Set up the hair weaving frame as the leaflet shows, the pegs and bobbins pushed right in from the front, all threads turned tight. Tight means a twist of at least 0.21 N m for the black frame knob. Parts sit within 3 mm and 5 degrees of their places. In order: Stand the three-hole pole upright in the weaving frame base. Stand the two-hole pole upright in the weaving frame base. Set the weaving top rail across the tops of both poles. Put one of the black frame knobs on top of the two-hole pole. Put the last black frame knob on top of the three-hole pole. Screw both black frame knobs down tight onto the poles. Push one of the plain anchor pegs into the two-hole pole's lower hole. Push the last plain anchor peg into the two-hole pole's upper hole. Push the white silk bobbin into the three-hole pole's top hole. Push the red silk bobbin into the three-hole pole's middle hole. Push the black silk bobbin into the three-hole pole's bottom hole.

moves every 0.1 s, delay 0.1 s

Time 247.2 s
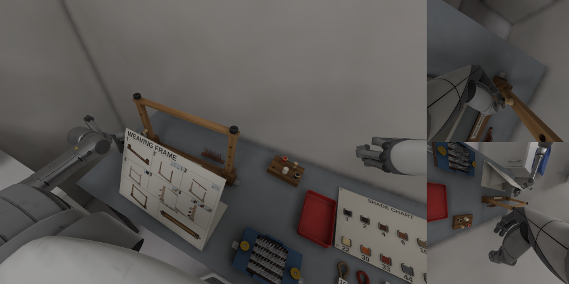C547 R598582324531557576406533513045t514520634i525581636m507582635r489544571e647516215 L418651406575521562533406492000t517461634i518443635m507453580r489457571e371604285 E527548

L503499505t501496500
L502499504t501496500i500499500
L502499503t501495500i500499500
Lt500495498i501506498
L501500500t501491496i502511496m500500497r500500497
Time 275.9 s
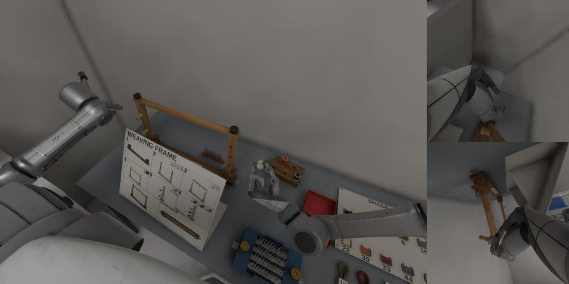C547 R536626345492457590417552518008t516533634i517566635m507548568r489547561e623574280 L398624418542557570582443498018t515473634i516425635m506454579r489456571e372599299 E527548

R452502510511500477500t501512497e463512525
R460501509508500482500t501512497i501489497e468507521
R471501508506500486500t501512497e475503516
R480501508504500489500t501512497e481500512
R488500506503500493500t501511497i502488496e487498509
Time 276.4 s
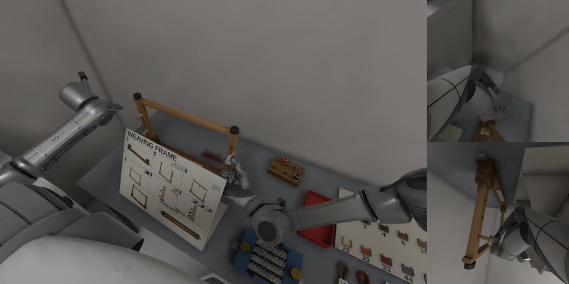C547 R514627350476448582438573528007t516534634i517566635m507548568r489547561e606580292 L399624418542557570582443498018t515473634i516425635m506454579r489456571e372599299 E527548

R494499502t500507498i501492497e493498505
R498499500500500499500t500504499i501495499m500500501e498499502
R500500499500500499500t500504499m500500502r500499501
Rt500505499r500499502
Rt500505499m500500502
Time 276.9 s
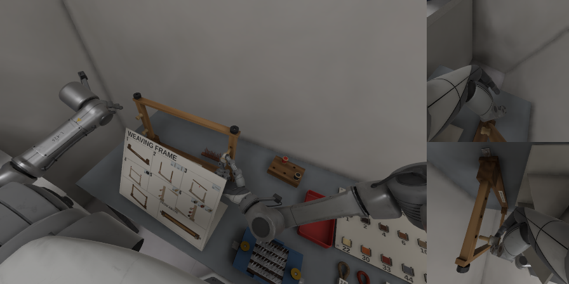C547 R510627352472448581443577530008t516533634i517566636m507548569r489546561e603580295 L399624418542557570582443497018t515473634i516425635m506454579r489456571e372599299 E527548

hold
hold
R502499502
R504498506
R504498506
R503499503
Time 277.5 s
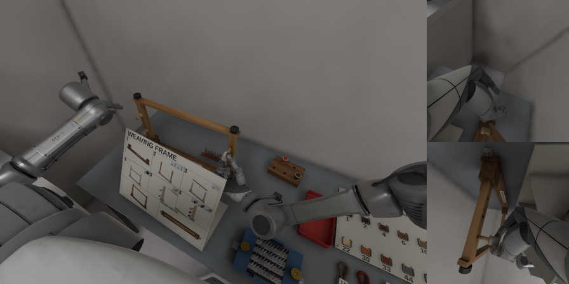C547 R511627353472448581443577530008t516533634i517566636m507548570r489546563e603580295 L399624418542557570582443497018t515473634i516425635m506454579r489456571e372599299 E527548

R502499501
R502499501
hold
hold
hold
R503499505
